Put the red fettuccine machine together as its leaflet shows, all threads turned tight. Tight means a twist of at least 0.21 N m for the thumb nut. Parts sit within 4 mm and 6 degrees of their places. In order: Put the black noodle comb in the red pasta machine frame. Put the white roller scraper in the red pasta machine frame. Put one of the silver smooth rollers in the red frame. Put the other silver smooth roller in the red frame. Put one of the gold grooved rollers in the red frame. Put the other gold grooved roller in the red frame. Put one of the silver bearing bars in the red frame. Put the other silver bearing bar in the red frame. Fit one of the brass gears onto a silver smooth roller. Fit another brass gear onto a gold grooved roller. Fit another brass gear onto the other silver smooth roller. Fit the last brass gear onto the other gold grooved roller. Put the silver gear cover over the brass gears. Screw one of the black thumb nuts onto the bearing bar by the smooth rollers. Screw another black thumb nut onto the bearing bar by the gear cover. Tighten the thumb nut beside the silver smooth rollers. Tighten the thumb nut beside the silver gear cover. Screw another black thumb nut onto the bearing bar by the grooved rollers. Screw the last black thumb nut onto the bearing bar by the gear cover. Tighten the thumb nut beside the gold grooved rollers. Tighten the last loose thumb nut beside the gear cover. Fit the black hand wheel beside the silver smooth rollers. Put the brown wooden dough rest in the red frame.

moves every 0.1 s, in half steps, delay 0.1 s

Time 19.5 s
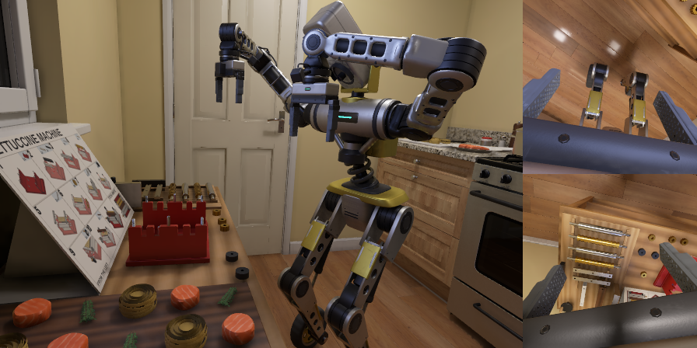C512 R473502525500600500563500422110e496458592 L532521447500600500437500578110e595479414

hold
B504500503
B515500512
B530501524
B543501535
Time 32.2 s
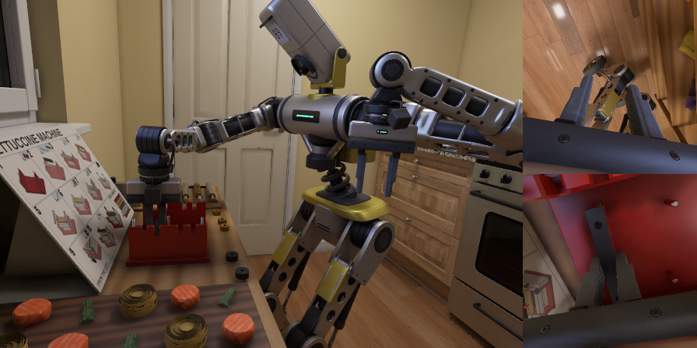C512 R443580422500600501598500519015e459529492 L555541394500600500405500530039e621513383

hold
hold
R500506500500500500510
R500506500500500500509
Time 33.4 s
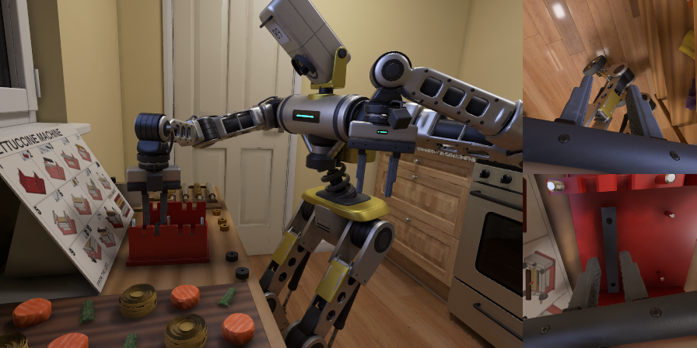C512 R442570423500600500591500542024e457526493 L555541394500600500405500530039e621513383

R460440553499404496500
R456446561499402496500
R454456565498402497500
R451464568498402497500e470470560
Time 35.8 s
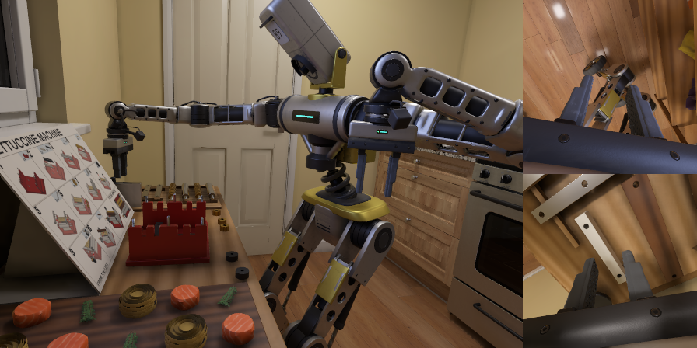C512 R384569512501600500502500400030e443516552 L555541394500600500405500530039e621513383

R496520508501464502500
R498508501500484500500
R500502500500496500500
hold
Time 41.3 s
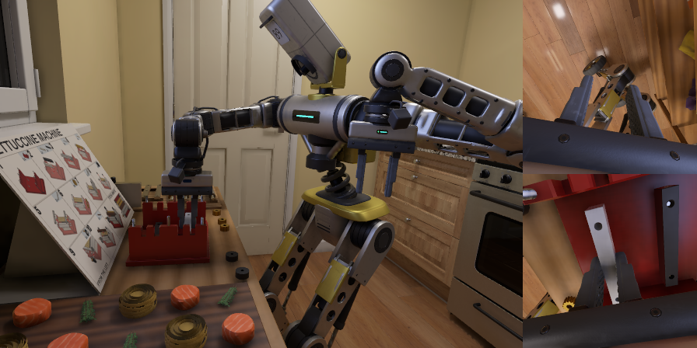C512 R461575426500600500402500481015e452520497 L555541394500600500405500530039e621513383

R498526501
R498522501
R500512500
hold
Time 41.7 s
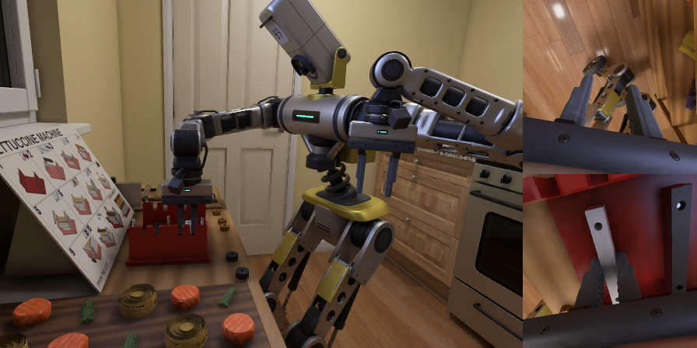C512 R461581426501600500402501481015e453522497 L555541394500600500405500530039e621513383

R500504500
hold
R500504500500500500510
R500504500500500500509
hold
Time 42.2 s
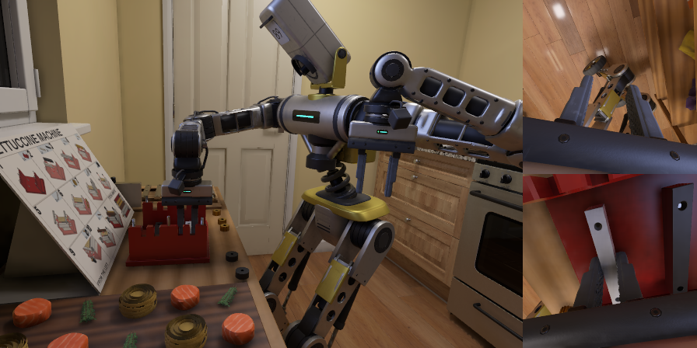C512 R461581426500600500402500481026e453522497 L555541394500600500405500530039e621513383

hold
R500496500
R500478500
R500456503
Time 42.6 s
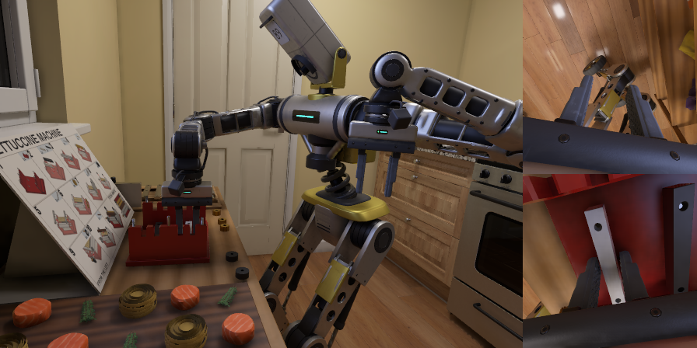C512 R461581426500600500402501481024e453523497 L555541394500600500405500530039e621513383

R499434518
R495422539500500497500
R488424570499498496500
R483434593500498493500
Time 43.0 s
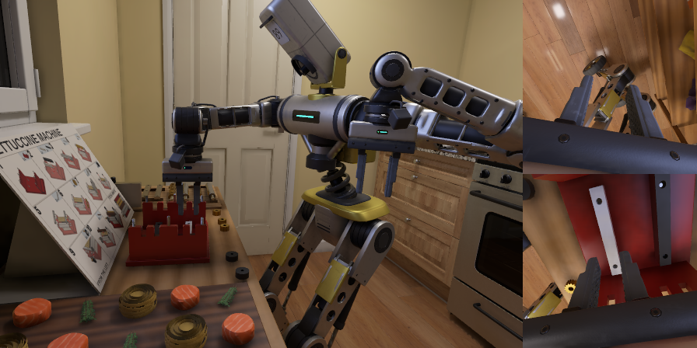C512 R460566432501600500402501481024e450517501 L555541394500600500405500530039e621513383

R477452608500498493500
R473472616501498494509
R471488620500498497500
R469500621502498499500
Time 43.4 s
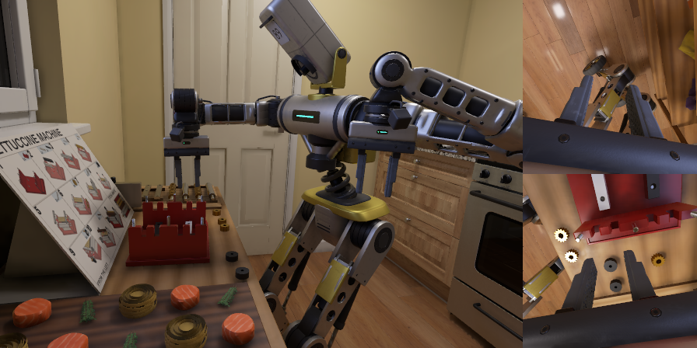C512 R454557458505600499402505479033e441513530 L555541394500600500405500530039e621513383

R468508623502498499500
R466514621502498499500
R466520621501498502500
R466522621
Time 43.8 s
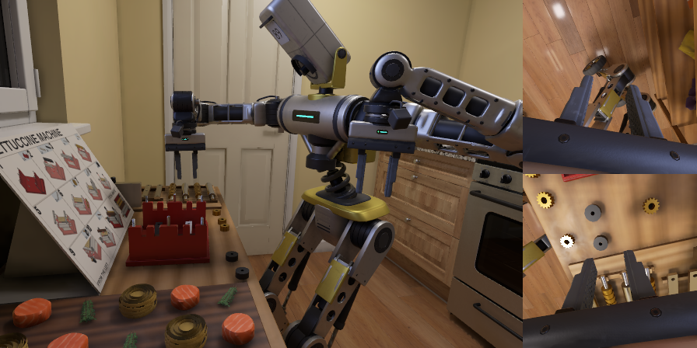C512 R448559481505600499403505478033e443514550 L555541394500600500405500530039e621513383

R467522618502498503500
R468522617502498503500
R471524610501498504500
R474524598501498504500
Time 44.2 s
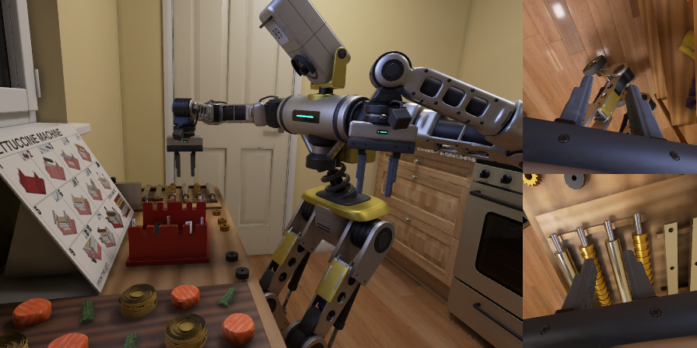C512 R441564507502600499403502477033e452514575 L555541394500600500405500530039e621513383

R482526572502498503500
R488524547
R494516522501500502500
R498506507
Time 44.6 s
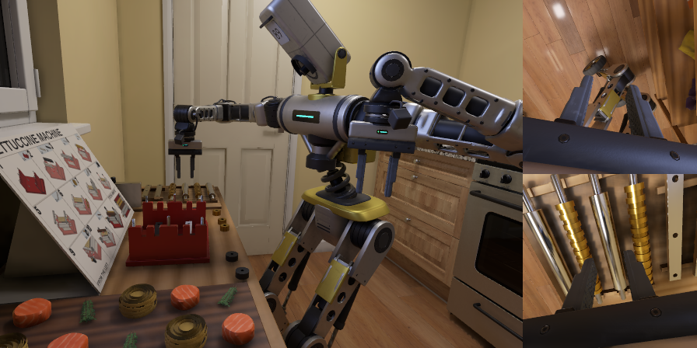C512 R437569521500600500403500476033e462512587 L555541394500600500405500530039e621513383

R500500500
hold
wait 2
R500524500
R500546500
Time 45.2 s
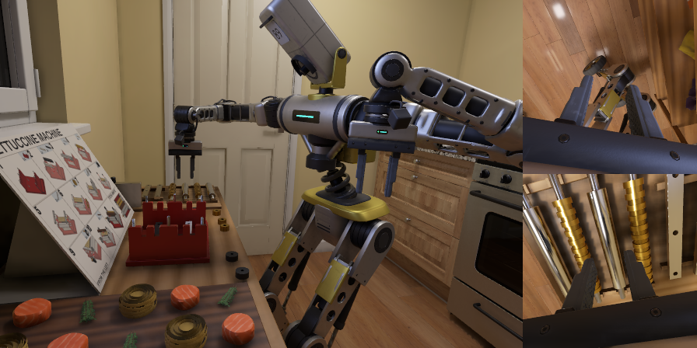C512 R437569521500600500403500476033e463512588 L555541394500600500405500530039e621513383

R498554501
R500548500
R500534500
R500518500
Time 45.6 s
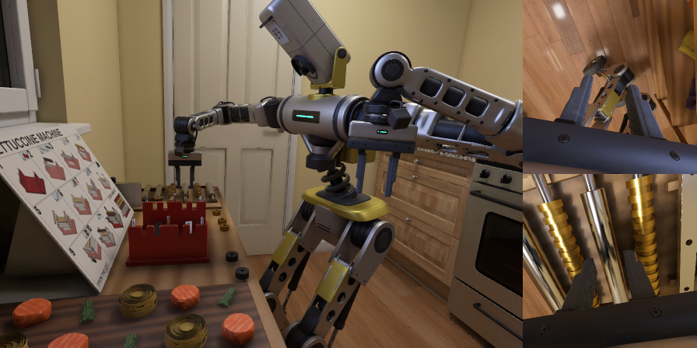C512 R437579521500600500403500476033e462514587 L555541394500600500405500530039e621513383

hold
hold
R500500500500500500467
hold
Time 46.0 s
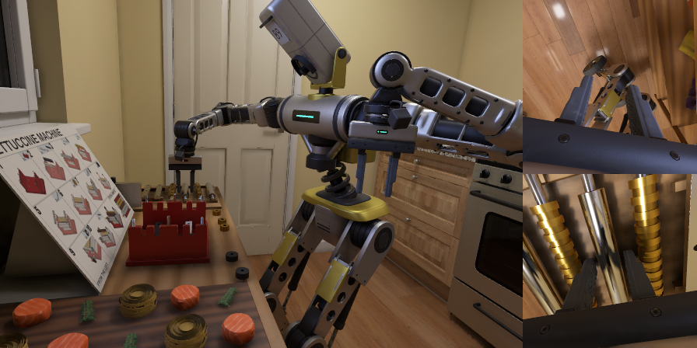C512 R437582521500600500403500476033e462515587 L555541394500600500405500530039e621513383

hold
hold
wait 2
R500486500
R500468500
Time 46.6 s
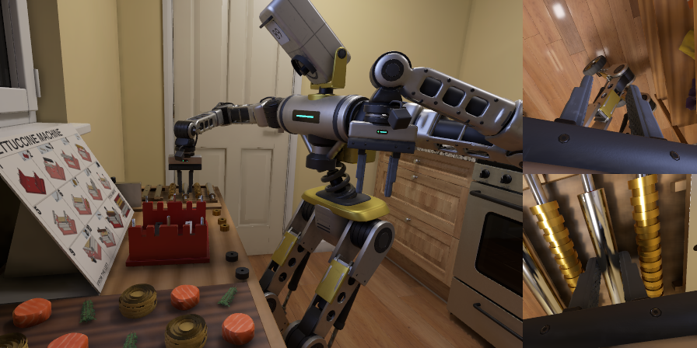C512 R437581521500600500403500476024e462515587 L555541394500600500405500530039e621513383

R500452500
R501444494
R511442464501502502500
R523448427504504505500e453500448
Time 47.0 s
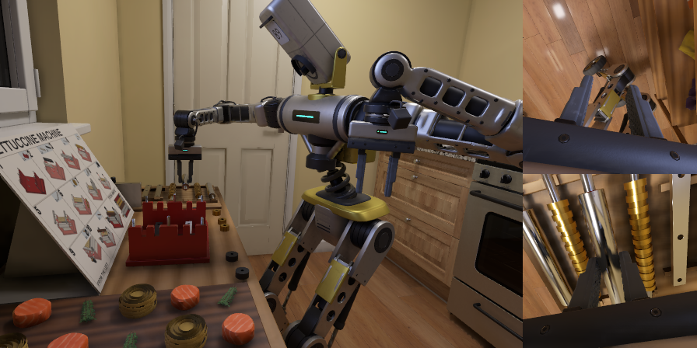C512 R437571520500600500403500476024e462513588 L555541394500600500405500530039e621513383

R531460396505506506500e433502415
R534468379505506506500e427506387
R534474373503504508500
R532474370500504507500
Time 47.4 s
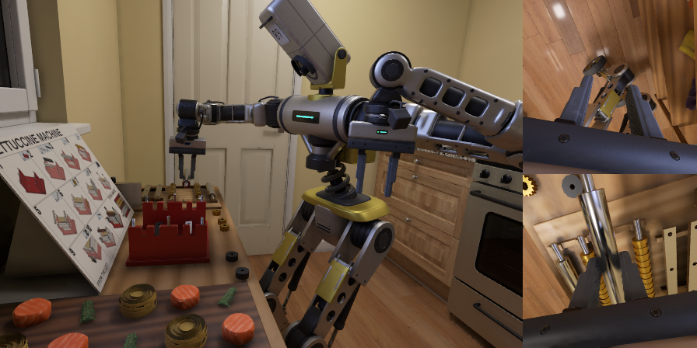C512 R444563497495600504402496480024e450514570 L555541394500600500405500530039e621513383

R532478370500504507500
R532480367
R531482366498500504500e492472360
R527484367496500505500e505466368
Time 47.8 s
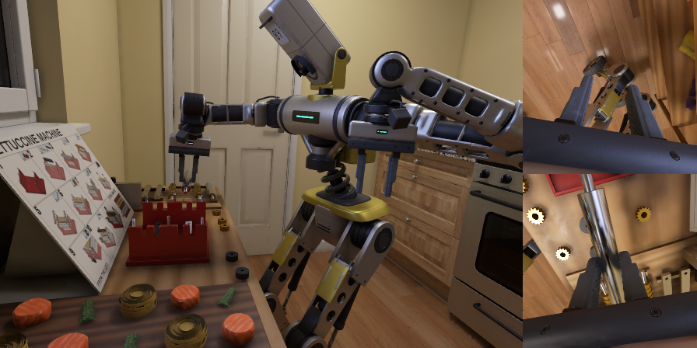C512 R451559469491599505402492482024e441514540 L555541394500600500405500530039e621513383

R524488366494500505500e517478377
R524494366492498503500
R519502373492498503500
R515512388492498503500
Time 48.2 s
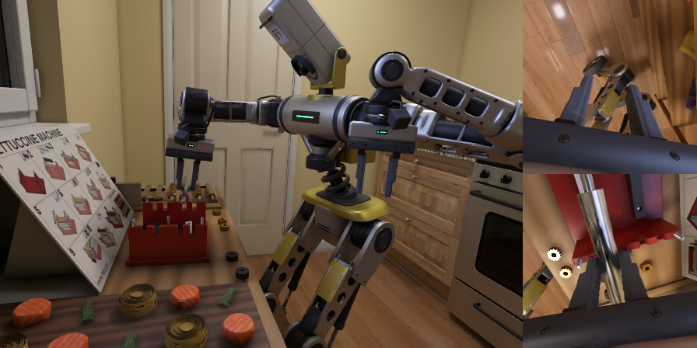C512 R456557440488599502402489482024e445510512 L555541394500600500405500530039e621513383

R508526421492498503500
R502532453
R500522480
hold
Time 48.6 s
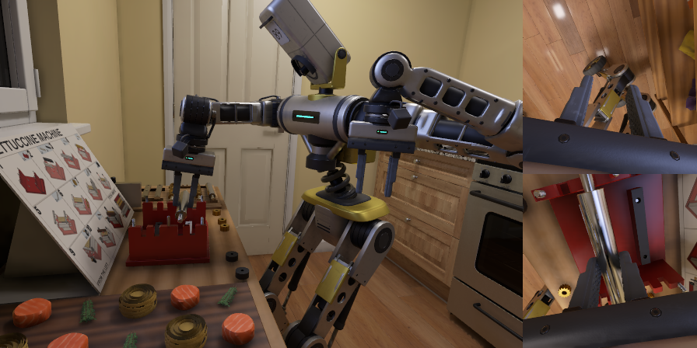C512 R458562425487599499403487482024e452511497 L555541394500600500405500530039e621513383

R498500501498500501500
hold
hold
R498506501
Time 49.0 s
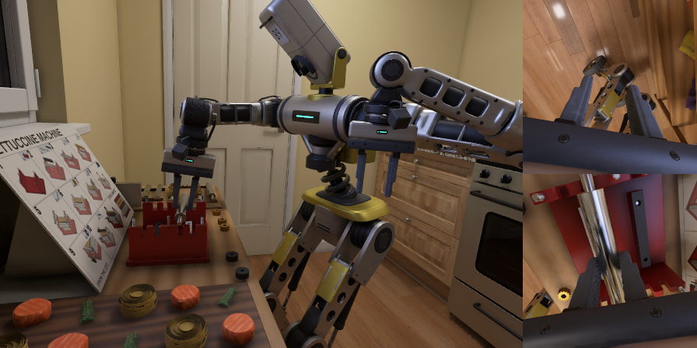C512 R458563425486599498403486482024e452512497 L555541394500600500405500530039e621513383

R498514501
R498520501
R500524500
R500526500
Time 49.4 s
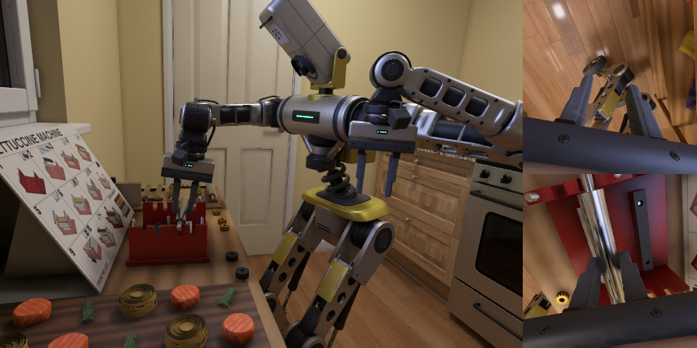C512 R458567425486599498403486482024e452514497 L555541394500600500405500530039e621513383

R499524498497500500500
R499512498
R498502501500500500500
hold
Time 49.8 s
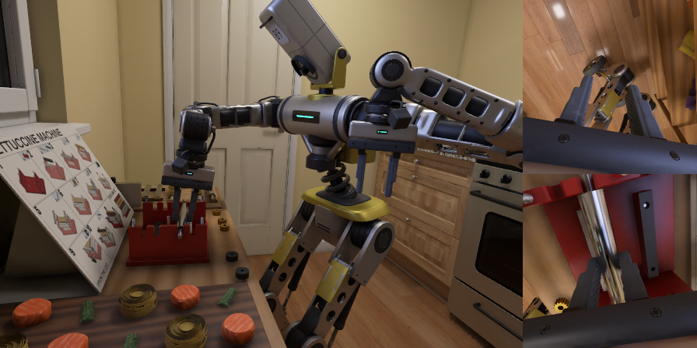C512 R458570425487599497403486482024e452516497 L555541394500600500405500530039e621513383

hold
R498502501500500500510
R498502501500500500509
R500502500
R502500499
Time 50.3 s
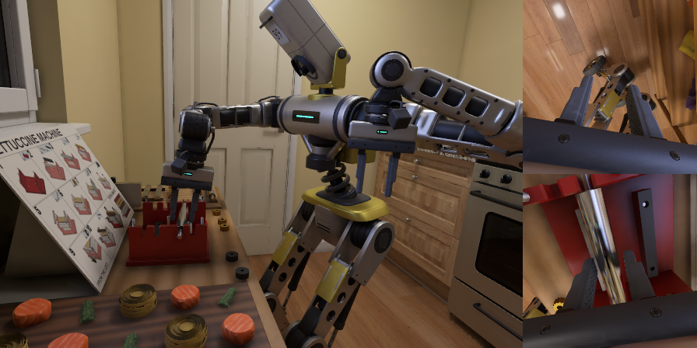C512 R457571425487599497403486482033e452516497 L555541394500600500405500530039e621513383

R502496499
R503478500
R505460506
R505448539502498496500
R498450577504498492500
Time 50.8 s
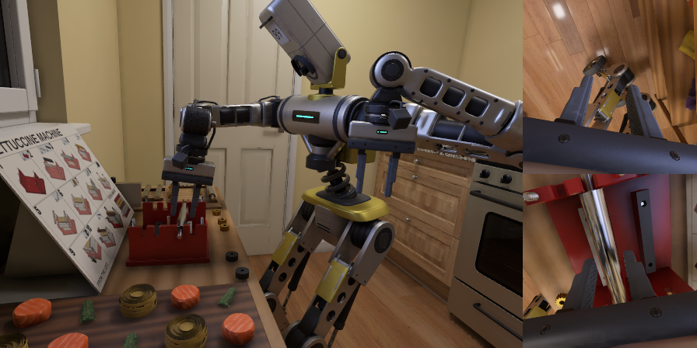C512 R458566425487599497403486482033e451514498 L555541394500600500405500530039e621513383

R494464610504500489500
R492482632506500488500
R494496640506498488500
R495502642507498490500
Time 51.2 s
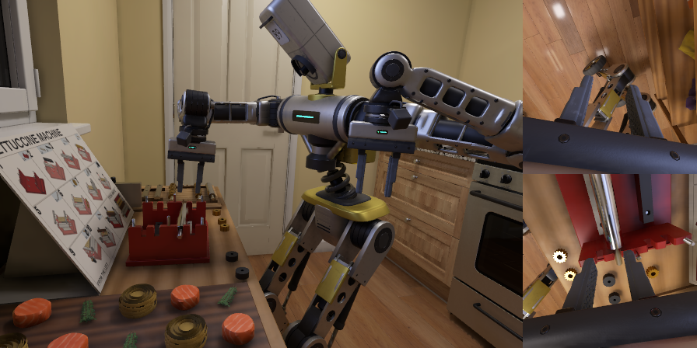C512 R457558447493600500402493481033e443511517 L555541394500600500405500530039e621513383

R497508641506498491500
R498512642504498492500
R499516641502498493500
R501516640502498496500
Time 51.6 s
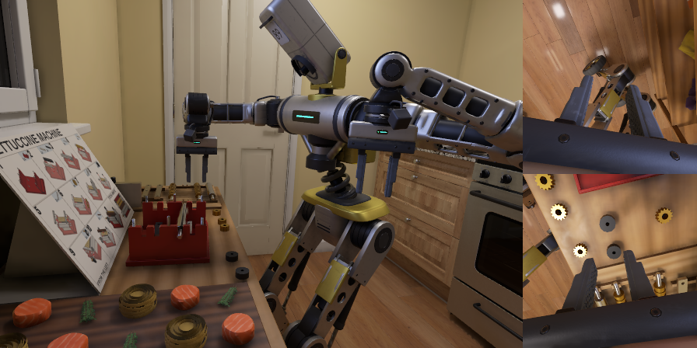C512 R456559477499600502402500479033e442513546 L555541394500600500405500530039e621513383

R504518640500498497500
R505518639499498498500
R507520628498496501500
R509522611498496501500
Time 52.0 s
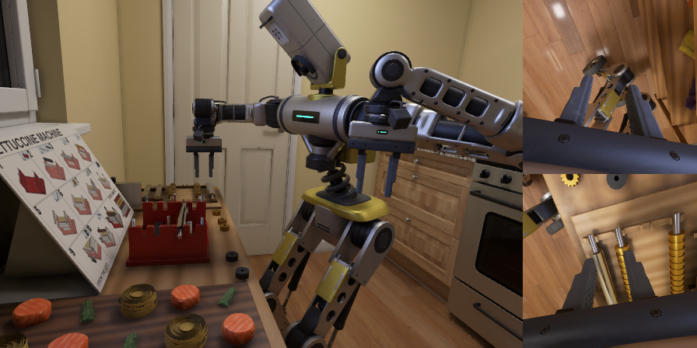C512 R456563507501600501403501477033e454513578 L555541394500600500405500530039e621513383

R507526582
R506526554500500500500
R502518526
hold
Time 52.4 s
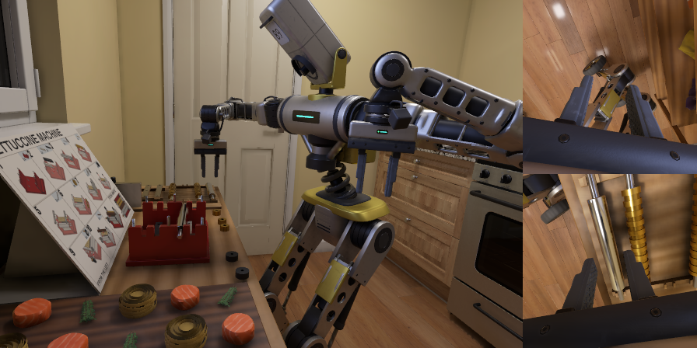C512 R458568525500600500403500476033e472509596 L555541394500600500405500530039e621513383

hold
hold
R500522500
R500546500
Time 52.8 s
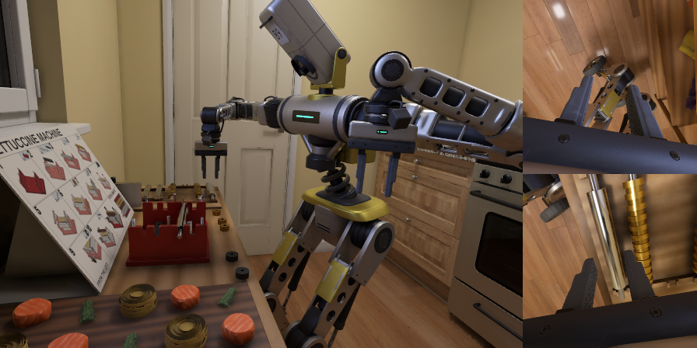C512 R458569526500600500403500476033e473509597 L555541394500600500405500530039e621513383

R499554498500498500500
R499548498
R500532500
R500516500
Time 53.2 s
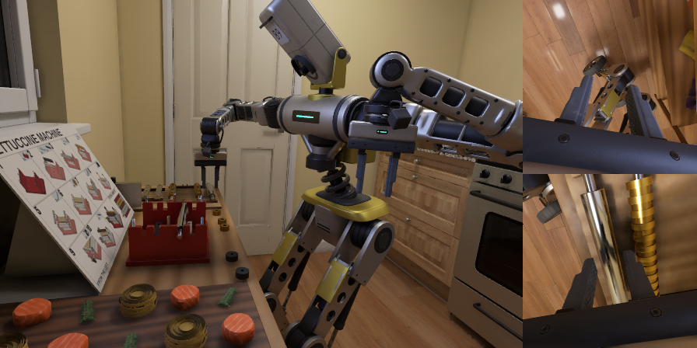C512 R458579526501600500403501475033e471511595 L555541394500600500405500530039e621513383

R500506500
R500502500
hold
R500500500500500500468
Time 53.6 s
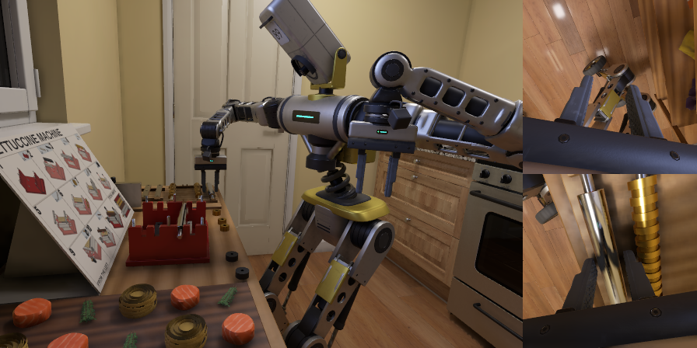C512 R458582526500600500403500475033e471511595 L555541394500600500405500530039e621513383

hold
hold
hold
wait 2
R500484500
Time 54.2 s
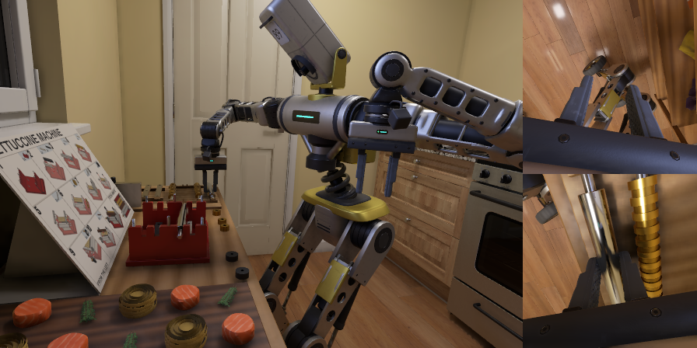C512 R458582526500600500403500475024e471511595 L555541394500600500405500530039e621513383

R500468500
R500454500
R500446493500500503500
R494444459499502506500
